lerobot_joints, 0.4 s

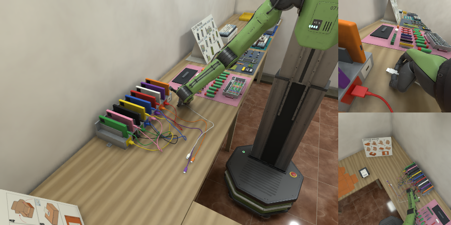R joints 14 30 47 -97 171, 294 -539 -2, -1 -40 -91, -100 0 0, 4, tips 18 33 106, 19 60 108, 7 44 67, -10 40 59. Torso joints 838. Base. Camera 1173 46 789, -62 -48 -63, -59 80 -2
{"j1.pos": 14.2, "j2.pos": 30.0, "j3.pos": 47.5, "j4.pos": -97.4, "j5.pos": 171.2, "grip.pos": 4, "thumb_x.pos": 18.3, "thumb_y.pos": 33.2, "thumb_z.pos": 106.2, "index_x.pos": 18.9, "index_y.pos": 59.7, "index_z.pos": 108.0, "middle_x.pos": 6.7, "middle_y.pos": 44.0, "middle_z.pos": 67.1, "ring_x.pos": -9.9, "ring_y.pos": 40.2, "ring_z.pos": 59.4, "t1.pos": 837.9, "forward.pos": 0.0, "left.pos": 0.0, "turn_left.pos": 0.0}

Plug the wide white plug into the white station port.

{"j1.pos": 12.6, "j2.pos": 31.0, "j3.pos": 53.2, "j4.pos": -102.7, "j5.pos": 171.2, "grip.pos": 0, "thumb_x.pos": 18.3, "thumb_y.pos": 35.5, "thumb_z.pos": 104.7, "index_x.pos": 19.0, "index_y.pos": 56.2, "index_z.pos": 105.4, "middle_x.pos": 6.7, "middle_y.pos": 44.1, "middle_z.pos": 63.1, "ring_x.pos": -9.9, "ring_y.pos": 41.5, "ring_z.pos": 55.8, "t1.pos": 838.1, "forward.pos": 0.0, "left.pos": 0.0, "turn_left.pos": 0.0}
